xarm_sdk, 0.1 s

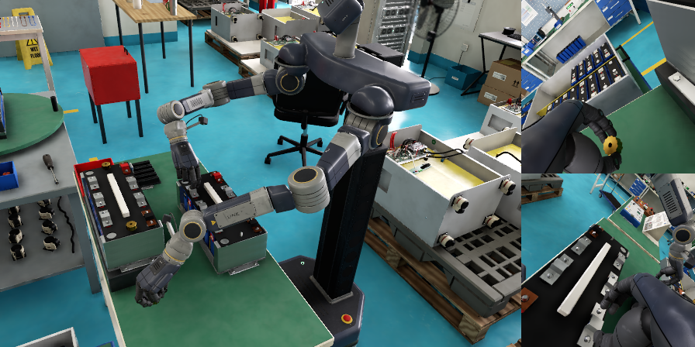R 510 -95 160, -1 0 -100, -4 100 0, 29, tips 15 24 125, 23 68 125, 6 69 125, -10 40 66, -22 39 60. L 735 246 66, 0 0 -100, -99 -14 0, 19, tips 16 -30 124, 23 -65 125, 6 -64 125, -10 -42 56, -22 -41 52. Base. Camera 869 1010 962, -41 -73 -55, -89 46 6
right.set_servo_cartesian([509.8, -95.1, 160.0, 179.7, -0.8, -177.4])
right.set_gripper_position(260)
right.move_thumb(14.9, 24.3, 124.7)
right.move_index(23.5, 68.4, 125.2)
right.move_middle(6.5, 68.9, 125.4)
right.move_ring(-9.9, 39.9, 65.9)
right.move_little(-21.7, 38.8, 59.9)
left.set_servo_cartesian([735.1, 245.7, 66.2, 179.8, -0.1, -82.1])
left.set_gripper_position(171)
left.move_thumb(15.6, -30.0, 124.1)
left.move_index(23.3, -64.6, 124.8)
left.move_middle(6.4, -64.0, 125.1)
left.move_ring(-9.8, -41.9, 56.5)
left.move_little(-21.7, -41.0, 51.6)
base.move(0.0, 0.0, 0.0)

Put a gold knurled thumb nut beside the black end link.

right.set_servo_cartesian([509.5, -95.1, 160.0, 179.7, -0.7, -177.4])
right.move_thumb(14.8, 24.2, 124.6)
right.move_index(23.5, 68.3, 125.2)
right.move_middle(6.5, 69.0, 125.4)
right.move_ring(-10.0, 40.0, 65.7)
right.move_little(-21.5, 38.7, 60.0)
left.set_servo_cartesian([730.9, 245.0, 83.0, 179.9, 0.0, -82.1])
left.set_gripper_position(38)
left.move_thumb(17.5, -53.2, 115.7)
left.move_index(21.7, -53.8, 121.2)
left.move_middle(5.9, -51.2, 119.4)
left.move_ring(-9.9, -42.3, 55.7)
left.move_little(-21.1, -40.6, 52.1)
base.move(0.0, 0.1, 0.0)
